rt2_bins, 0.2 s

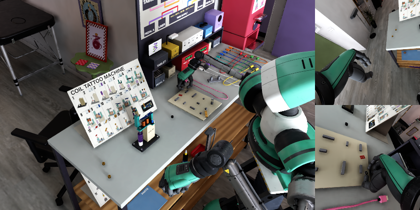R 298 -617 909, -4 10 -99, 94 34 0, 10, tips 18 29 106, 18 65 108, 6 44 74, -10 40 66, -22 39 59. L 470 254 1197, 0 0 -100, -98 18 0, 21, tips 15 -29 124, 24 -65 125, 6 -65 126, -10 -40 66, -21 -40 59. Base. Camera 562 742 1950, -5 -76 -65, -100 7 0

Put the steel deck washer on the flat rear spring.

0 128 128 125 128 128 128 227 128 128 128 128 128 128 128 128 128 128 128 128 128 128 128 128 128 128 128 128 128 198 128 128 128 128 128 128 128 128 128 128 128 128 128 128 128 128 128 128
